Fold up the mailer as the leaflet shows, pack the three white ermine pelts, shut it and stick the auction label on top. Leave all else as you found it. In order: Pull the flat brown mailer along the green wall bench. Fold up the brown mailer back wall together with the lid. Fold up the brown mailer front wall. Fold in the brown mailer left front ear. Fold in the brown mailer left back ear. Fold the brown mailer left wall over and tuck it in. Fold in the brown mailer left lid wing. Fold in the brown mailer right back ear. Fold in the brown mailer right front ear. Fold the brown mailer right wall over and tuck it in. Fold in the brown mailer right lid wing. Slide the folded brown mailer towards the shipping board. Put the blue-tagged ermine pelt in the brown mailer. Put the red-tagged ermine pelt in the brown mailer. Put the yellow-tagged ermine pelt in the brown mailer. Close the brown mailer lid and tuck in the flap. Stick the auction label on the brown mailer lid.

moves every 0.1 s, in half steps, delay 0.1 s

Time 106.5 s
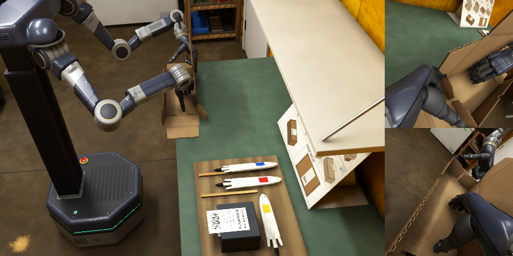C542 R475755575508600502498499600092t515494624i521600625m504601625r488601621l472599605e415710501 L477743626459555427409473531072t516513623i515394624m506457574r490460566l479461560e405730646

Rm498504500 L512502572499498499500t500493502i500507502m500500499r500500499l500500499
L486506578499496496500t500488503i500510503m500500497r500500497l500500497
L472508558499492493500t500498500i500501500m499500500r499500500l500501500
L468508533497492491500t500496501i500504501m500500501r500500501l500500501
Ri500500501 L469508522497492491500t500503499i500497499l500500502
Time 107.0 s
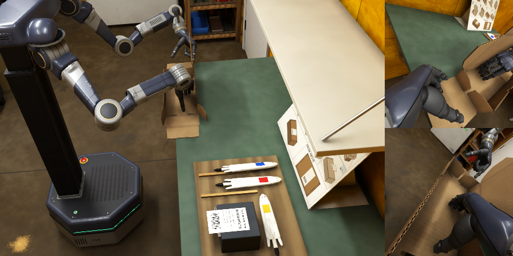C542 R475755575508600501498499600092t515493624i521600625m504600624r488601621l472599605e415710501 L473744641466556425406478526061t516505625i515402626m506457574r490460565l479461559e403732652

Rm498504502 L469510519497490491500t500494501i500505501
L469510519497490491500t500502499i500498499
L467510521497492491500t499497499i499503499
L467510521497492491500t499498499
L469510519496490493500t500496500i500504500
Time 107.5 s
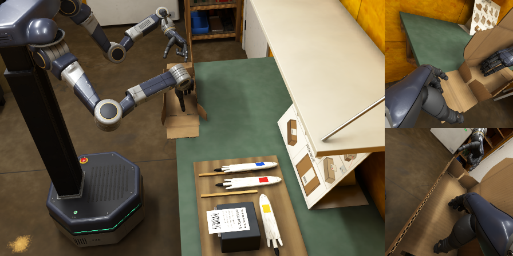C542 R475755575508600501498499600092t515493624i521600626m504600625r488601621l472599605e415710501 L464746647478557421402488518056t515502624i515405625m506456574r490460566l478461560e392739650

L470510521496490493500t500495500i500504500
Ri501500499 L470512521497492491500t500489501i501512501m500500498r500500499l501500499
L469512519496492490500t500499500i500501500m500500499l501500500
L467510521494492491500t500496500i500504500m500500501r499500500
L467510521497492491500i500502499m500500501r500500501
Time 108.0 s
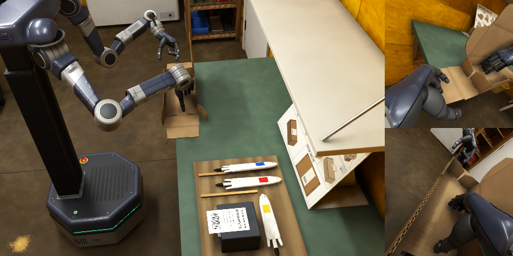C542 R475755575508600501498499600092t515493624i522600625m504600625r488601621l472599605e415710501 L455749652490555417401497510046t515495625i515412626m506456573r490460565l479461559e382743649

Ri499500500 L469512519497490491500i500503500m500500501
L469512519497490491500t500497500i500504500
L469510519496492493500t500497500i500505500
Rm499504501 L470510521496492493500t500497500
L474510517497492491500t500497500i500504500
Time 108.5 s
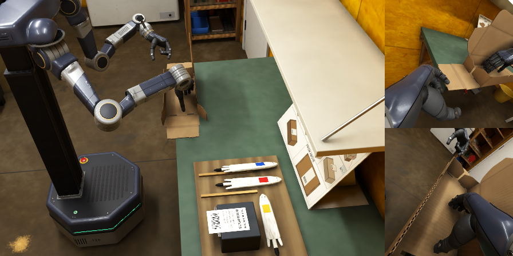C542 R475755575508600501498499600092t515493624i521600625m504600625r488601621l472599605e415710501 L446751657502554416400505500038t515491625i515419625m506457574r490460566l479461560e371746647

L487506510t500497500
Lt500497500
L503502500t500496500
Lt500496500i500505500r500500499
L504514499t500498500i499500500
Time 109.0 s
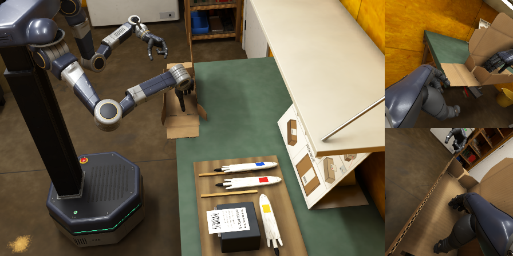C542 R475755575508600501498499600092t515493624i521600625m504600625r488601621l472599605e415710501 L444752659505553415400508499032t515486625i515422625m506457574r490460566l479461560e368746647

L510550496i500499500
Rm499504502 L514572489
L513552479
L512524469
L512506466
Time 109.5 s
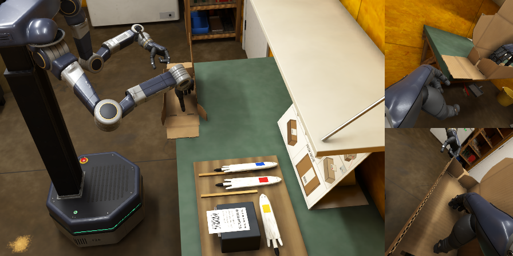C542 R475755575508600502498498600092t515493624i521600625m504600626r488601621l472599605e415710501 L447763654505553415400507499031t515485625i515421626m506456574r490460566l479461560e364746646

L510494470501500499500
L510476485503508492500
Rm498504501 L511464497504516485500
L520464503506520477500
L527470502509524475500
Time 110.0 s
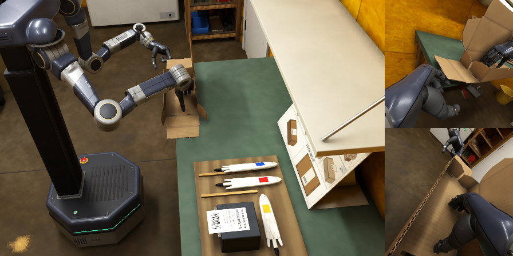C542 R475755575508600502498498600092t515493624i521600625m504600626r488601621l472599605e415710501 L450757650503556417402518509031t515485625i515421625m506457574r490460566l479461560e368746646

L533472499509526475500
L533474496509526475500
L531474495508526473500
Rm498504500 L528474492508524473500
L520476489509524475500
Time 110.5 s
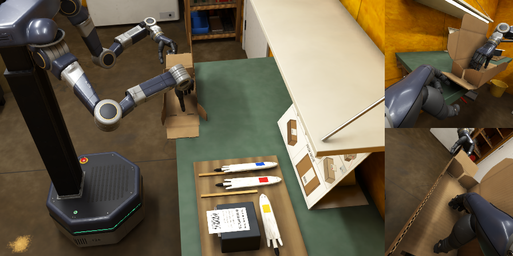C542 R475755575508600502498498600092t515493624i521600625m504600625r488601621l472599605e415710501 L457749649498562422415540534031t515485625i515422625m506457574r490460566l479461560e383742650

L512478486509526475500
L510478485508526473500
L510478485508524473500
L510480482509524475500
Ri501500501m499504502 L510482482510524473500e520490514
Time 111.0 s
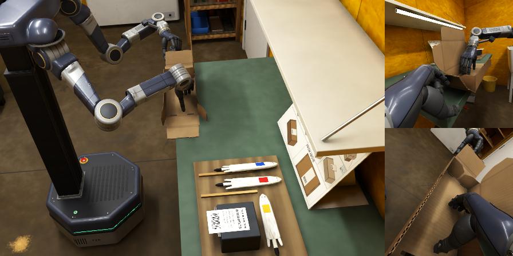C542 R475755575508600501498499600092t515493624i521600625m504600625r488601621l472599605e415710501 L460743645497569428438555556031t515485625i515422625m506457574r490460566l479461560e391739652

L512482480508526473500i500499500e514492526
L512482480508526473500e512492530
L512486475509524475500e509492527
L512488469509524475500e511490523
L512488466508524473500e517488512
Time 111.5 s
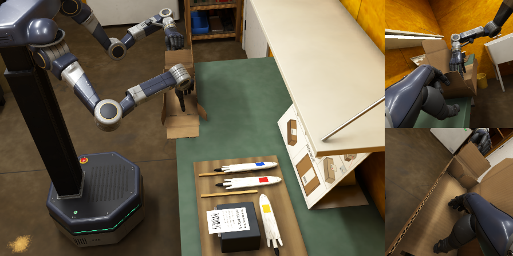C542 R475755575508600501498499600092t515493624i521600626m504600625r488601621l472599605e415710501 L463739639498576435469562572031t515485625i515422625m506457574r490460566l479461560e395736659

L512488466508524473500e518488510
Ri500500499 L510488465508526473500e518488513
Rm498504501 L511492462506522477500
Ri500501499 L509502449500512489500i501498500
L507512438497502497500
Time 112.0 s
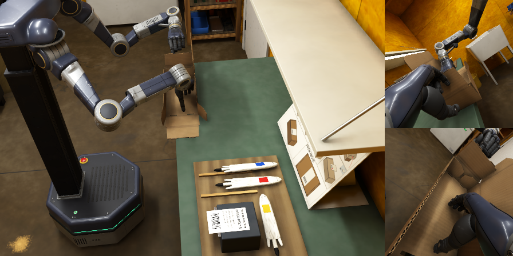C542 R475755575508600501498499600092t515493624i521600625m504600625r488601621l472599605e415710501 L465736628502579439497561579031t515485625i515422625m506456574r490460566l479461560e399734660

Rt503511502 L504522438
L502526448i500497500
L502518470i499496500
L502508490i499497500
hold
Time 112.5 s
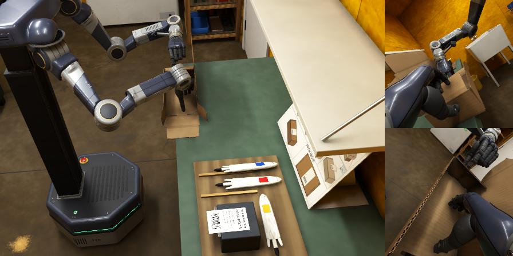C542 R475755575508600501498499600092t515493624i521600625m504600625r488601621l472599605e415710501 L465740617503579438497562578032t515485625i515420625m506456574r490460566l479461560e396736656

hold
L503506497516500502500t500499500i500500501
L504510493531500501500t500492499i500507500m500500499l500500499
L503512492537500501500t501481496i502519497m500500497r500500498l500500498
L503512492537500503500t501478495i502524495r500500497l500500497
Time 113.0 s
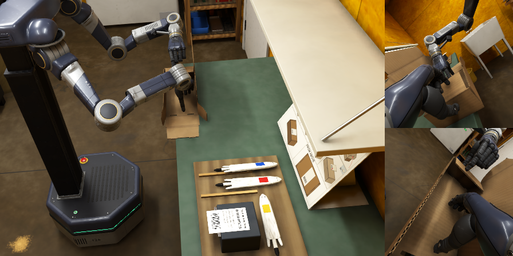C542 R475755575508600501498499600092t515493624i521600625m504600625r488601621l472599605e415710501 L466742617502590457497543590019t515476623i516429624m506456572r490460565l479461558e398735656

L503514494537500503500t502480495i503522495m500500497r500500497
Rm498504502 L503514492537500501500t501488498i501508499m500500497r500500497l501500497
L502514490537500501500t501493500i500499501m500500497r500500497
L500516489535500502500t500498501i499495502m500500497r500500497l500499498
L502520490528500503500t500498500m500500497r500499498l500499498
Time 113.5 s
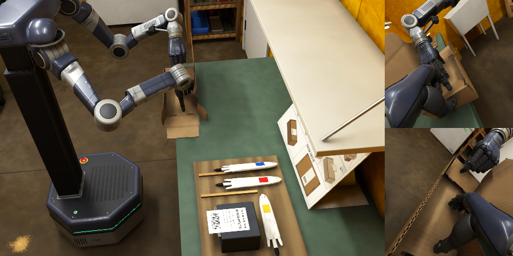C542 R475755575508600502498498600092t515493624i521600625m504600626r488601621l472599605e415710501 L466744617501599486496514599012t515473623i516436624m506456568r490460560l479460555e402733656

L501522496520502503500m500500497
L501520501517502503500i500501500m500499498l500499499
L503516503516500502500m500499500r499499500
Rm499504501 L501514504511500500500t500493499i500505499m500500502r499499501l500500501
L500514508506500500500m500501503l500501502
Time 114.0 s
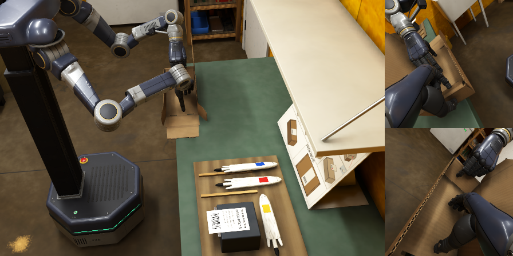C542 R475755575508600502498498600092t515493624i521600625m504600626r488601621l472599605e415710501 L466747617501600502496498600012t516472623i516433624m506456566r490459559l479459553e403731655

L500514511i500505499r500500502
L501514513501500501500i501506499m500500502
L501510510t501496499i501507499
Lt500496499i501509498
Rm499504500 Lt500495499i501510498
Lt500494499i501511498
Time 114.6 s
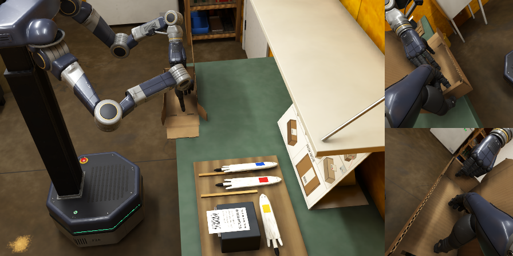C542 R475755575508600502498499600092t515494624i521600625m504601625r488601621l472599605e415710501 L466749618501600503496497600006t515467623i516435624m506456569r490459561l478460555e403732656

Lt501493498i502512497m500500499r500500499
Rm499503501 Lt501493498i502514496
Lt501492497
Lt501491497i502515495l501500499
Lt501489497i503516495m500500499
Lt501488496i503517494r500499499
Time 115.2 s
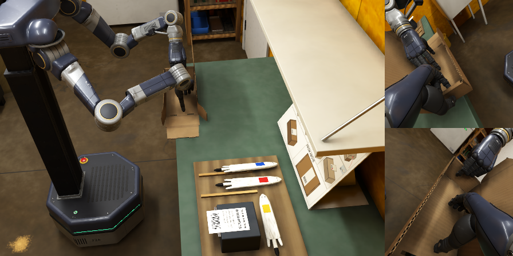C542 R475755575508600501498499600092t515494624i521600625m504601625r488601621l472599605e416710501 L466749618501600503496497600005t516466623i516436624m506456568r490459560l479460555e403732656

Li503518494l500499499
Lt501486495i502519494m500499499r500499499
Rm499502502 Lt501485495i502519494r500500499
Lt501484494i503520493r500500499
Lt501483494i503521492m500500499l500500499
Lt501482493i503522491r500500499
hold
L501508507501500501500t502480492i504524491m500500499r500499499
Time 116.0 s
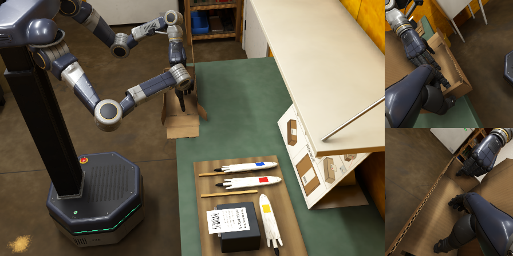C542 R475755575508600501498499600092t515494624i521600625m504601625r488601621l472599605e415710501 L466749618501600503496497600004t515465623i515437624m507456565r490457558l478459553e403732656

hold
Lt503478491i505526490m500500499r500499499l500500499
Lt503477490i505527488
hold
Lt503475489i506528487m500499499r500500499l501499499
Lt502475488i504529486
hold
L501504507
Rm499502502 L501500507
L500498506
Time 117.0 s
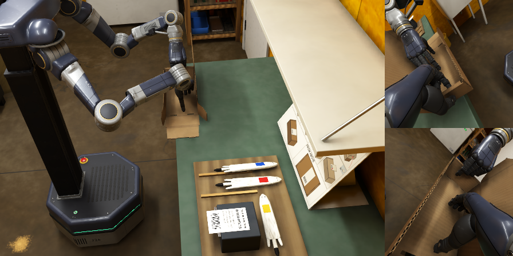C542 R475755575508600501498499600092t515493624i521600625m504601625r488601621l472599605e415710501 L466748618500600503496497600004t516465622i517437624m507455564r490457557l479458551e403732656

L500494506
Rm498501502
hold
hold
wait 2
L500494506494500500500
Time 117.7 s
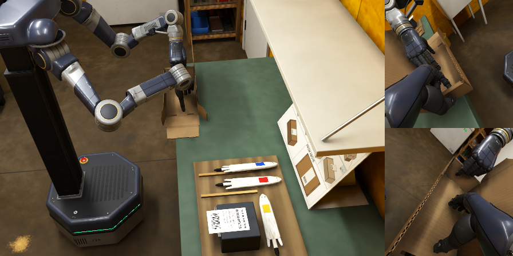C542 R475755575508600502498498600092t515493624i521600625m504600626r488601621l472599605e415710501 L466748618500600503496497600004t516465622i517437624m507455564r490457557l479458551e403732656

L500494508489500500500
L500494508486502500500
Rm498501501 L500494508483502500500
L500492508483500500500
Rt502511502 L500492506483500500500t503473488i504532485m500500499r499499499
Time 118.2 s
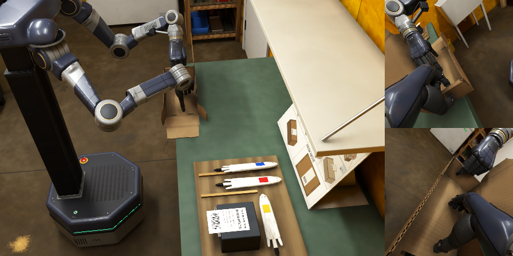C542 R475755575508600502498499600092t515493624i521600625m504600625r488601621l472599605e415710501 L466748619501600491496509599002t516464622i518439624m507455564r490457557l479458551e401733656

Rt502511502 L500492506483500500500
L500492506484500498500t503473488
Lt504471487i505525487
Rm498502501
Lt504471486i505527486
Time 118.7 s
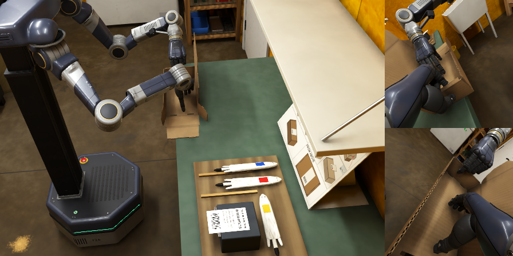C542 R475755575508600501498499600092t515493624i521600625m504600625r488601621l472599605e415710501 L466748619501598482496518598000t515461623i516443623m507455563r490456556l478458551e399734657

hold
Rm498502502
hold
Rt502511502
Rm498503502
L500494500501502501500t503474488i504525487
L501498499513502502500t503479491i503521490
L501504496523500500500t503482493i503517492
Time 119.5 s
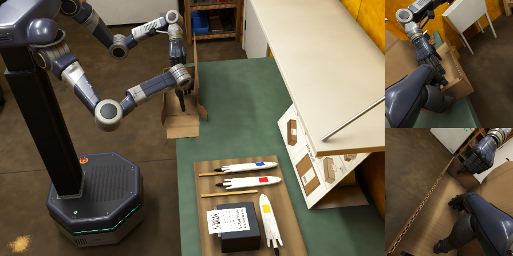C542 R475755575508600502498499600092t515493624i521600625m504600625r488601621l472599605e415710501 L466748619501599485496515599000t516462623i517444624m507455563r490456556l478458551e400733657

L500510497520500500500t502484494i502515494
L499516499510500502500t501486495i500513495
L499522501t500487495i498512495
L499526501t501488496i500510496
L501532501t502489496
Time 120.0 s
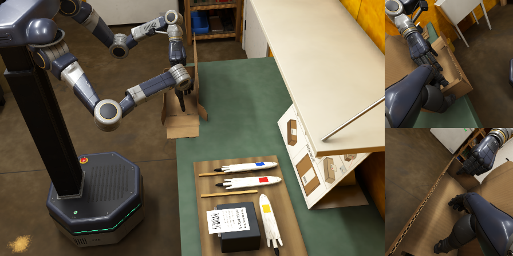C542 R474755575508600502498498600092t514493624i521600625m503600625r488601621l472599605e415710501 L466749619502600494496506600000t516462623i516444624m507455562r490456556l478458551e401733656

Rm499503501 L501534501t502489497i502509497
Rm500503501 L501534501t501489496
Li501508497
Rt504511502
hold
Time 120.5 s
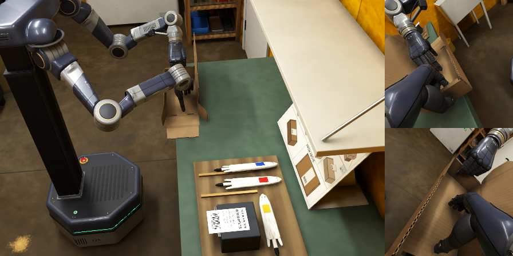C542 R474755575508600502498499600092t514493624i521600625m503600625r488601621l472599605e415710501 L466750619503600494496506600000t516464623i516445623m507454560r490456556l478458551e401733656

Rm501503501
Lt500489497i501507498
Rt504510502 L500522503
Rt505510502 L500514503t501491497i501506498
L500506503t500496499i500503499m500500501
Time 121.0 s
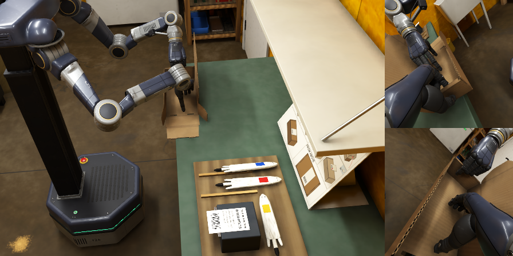C542 R475755575508600501498499600092t515493624i521600625m504600625r488601621l472599605e415710501 L466749619502600494496506600000t516464623i516444624m507454561r490456556l478458551e401733656

Rm500503502 L500496503t501500500i500501500m500499500
L501470501t500502500i500500499m500500499
L499440501t500499500i500502499m500500499
Rt503511502 L490432504497494503500t500500499i500501499
Rm499503501 L483442508494486506500t500503500i500498500m500500501r500501501l500500501
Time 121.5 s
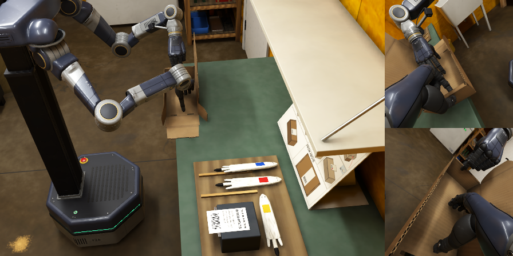C542 R475755575508600502498498600092t516493624i521600625m505600626r488601621l472599605e415710501 L464737619500600493493507599001t516465623i516444623m507454561r490456556l478458551e404731656

L486462511489478508500t500508500i499492501m500502503r500500503l500501501
Rt502511502m498503501 L494480514484472510500t499506501i499494501m500503507r500502506l501502505
L500492517483468511500t499507501i499492501m500502509r500501503l500501503
L503494517483468511500t500504501r500502506l501502504
L504496516483468511500t500504501i500495501r500502503l500501504
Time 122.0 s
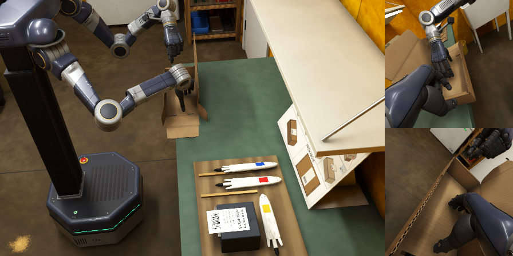C542 R475755575508600501498499600092t515493624i521600625m504600625r488601621l472599605e415710501 L462732622495598479467518593013t515474624i515433625m507457570r490458561l478460555e400733656

L504498516483468511500t500502500m499500502r500502503
L503498517481468510500t500502500i500498500m499500502r500500502
L503498517484468510500m500500502l501500501
L504498516484468510500i500499500m500500502
L504500516483468511500t500501500i500499500m500500502r500500501
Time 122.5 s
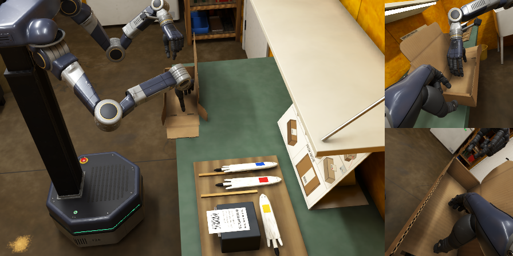C542 R475755575508600502498499600092t515493624i521600625m504600625r488601621l472599605e415710501 L463730626495592462439527574018t515476624i515430625m506457572r490460565l479461559e393738655

L503500517483468511500t500501500l500500501
L503498517484468510500t500502500i500499500
L503498514484468510500
Rm498502501 L503500514483466511500
L503500514483468511500
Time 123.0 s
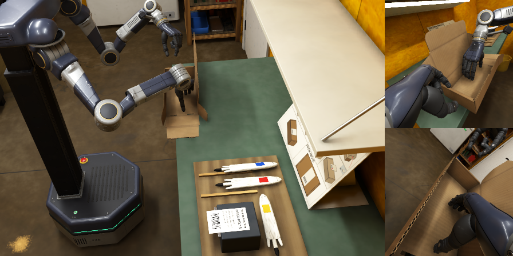C542 R475755575508600502498499600092t515493624i521600625m504600625r488601621l472599605e415710501 L463729630501585447417530547020t515478624i515429625m506457574r490460566l479461560e385742653

L501500516483468508500t500501500i499499500
L501500516483468508500
L503500514483468511500t500501500
L503498514483468511500i500499500
L503500514483468511500t500501500i500499500
